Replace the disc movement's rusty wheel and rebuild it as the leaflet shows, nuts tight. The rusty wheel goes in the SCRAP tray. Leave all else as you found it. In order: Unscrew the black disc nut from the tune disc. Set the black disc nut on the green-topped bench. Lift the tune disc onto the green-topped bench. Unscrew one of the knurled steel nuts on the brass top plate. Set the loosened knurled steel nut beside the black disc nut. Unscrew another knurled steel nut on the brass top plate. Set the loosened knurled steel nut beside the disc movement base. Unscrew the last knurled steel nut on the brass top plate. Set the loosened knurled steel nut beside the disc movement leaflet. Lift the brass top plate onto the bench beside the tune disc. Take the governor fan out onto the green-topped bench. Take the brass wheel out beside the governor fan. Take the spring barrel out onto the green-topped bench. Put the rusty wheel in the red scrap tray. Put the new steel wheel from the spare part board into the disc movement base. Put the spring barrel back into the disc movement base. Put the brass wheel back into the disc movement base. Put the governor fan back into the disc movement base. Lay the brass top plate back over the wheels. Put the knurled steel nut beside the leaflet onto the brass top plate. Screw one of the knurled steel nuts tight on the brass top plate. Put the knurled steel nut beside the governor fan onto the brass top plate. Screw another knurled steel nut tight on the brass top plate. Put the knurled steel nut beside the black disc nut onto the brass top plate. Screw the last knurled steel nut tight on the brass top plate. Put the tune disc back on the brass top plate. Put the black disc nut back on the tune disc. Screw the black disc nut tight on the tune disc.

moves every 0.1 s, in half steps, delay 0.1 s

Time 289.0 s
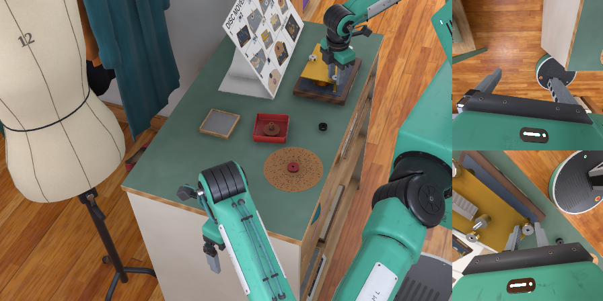C548 R556786577500600501557500418030e639715616 L478752406501600500557500582110e515737331

R501498499497392500500e497502500
R500498500500394500500
R501498501500394500500
R503500500500394500500e497504500
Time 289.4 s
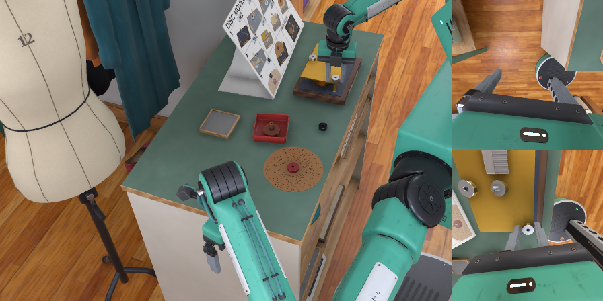C548 R555785577500600501599500486030e639716616 L478752406501600500557500582110e515737331

R503500500499392501500
R503498500499402501500
R503498500500440500500
R503498500500478500500
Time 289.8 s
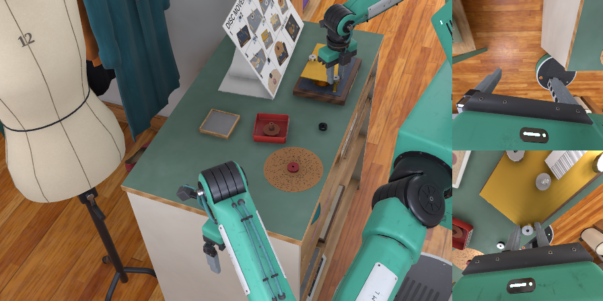C548 R556785577499600500582500557030e640718617 L478752406501600500557500582110e515737331

hold
R503500500500502500469
hold
R503498500500500500500
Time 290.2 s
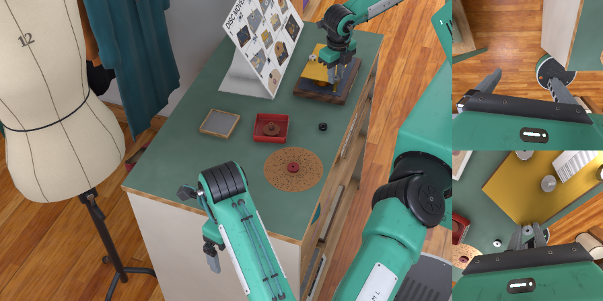C548 R556786577500600500580500560023e640718617 L478752406501600500557500582110e515737331

hold
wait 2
R503500500500542500500e496492499
R503500500500584500500
R503500500500598500500
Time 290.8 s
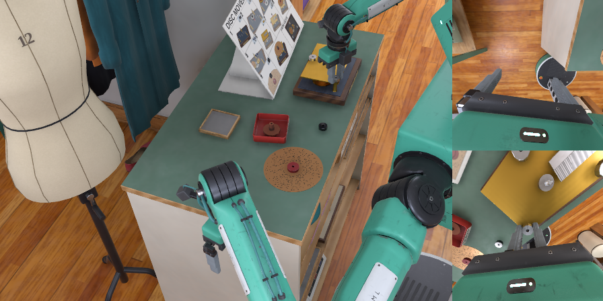C548 R556786577500600500587500549023e640717617 L478752406501600500557500582110e515737331

R503500500501600499500e497494500
R503500500501600499500
R501500499501598499500
R501500499501600499500e494494500
